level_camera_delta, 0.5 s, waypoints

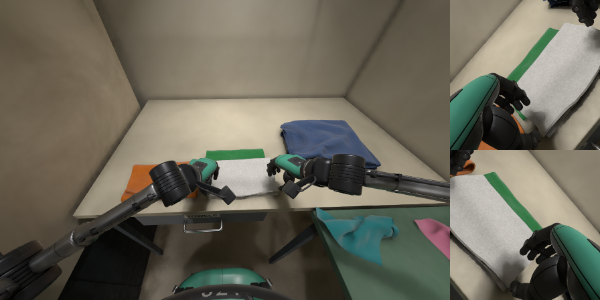R 171 419 271, -3 100 8, -37 -9 92, 41, tips 15 19 125, 21 75 125, 4 75 125, -13 76 122, -27 77 109. L -45 418 255, 3 100 8, -30 9 -95, 41, tips 15 -19 124, 21 -75 125, 4 -75 126, -13 -76 122, -27 -77 110. Base. Head -3 41. Camera 1344, 0 72 70, 100 0 0

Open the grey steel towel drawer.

R500498500500500500501t500500500i500500500m500500500r500500500l500500500 L500498500500500500499t500500500i500500500m500501500r500501500l500500500 B494500500
